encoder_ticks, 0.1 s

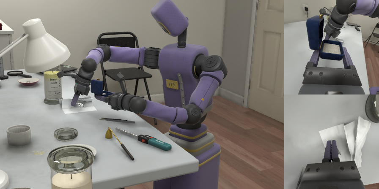R joints 112 62 -100 99 71 -81 -102, 462 -296 35, 31 -24 -92, -62 -78 0, 1. L joints 59 8 -41 79 110 -52 115, 440 -130 97, 0 -100 0, -100 0 0, 54. Torso joints 159. Camera 1569 1003 575, -74 -61 -28, -64 77 2
3320,2754,906,3178,2854,1124,882,1,2723,2137,1578,2942,3295,1455,3353,54,159

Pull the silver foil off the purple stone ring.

3319,2781,887,3296,2709,1117,993,0,2724,2137,1578,2942,3295,1456,3353,46,159
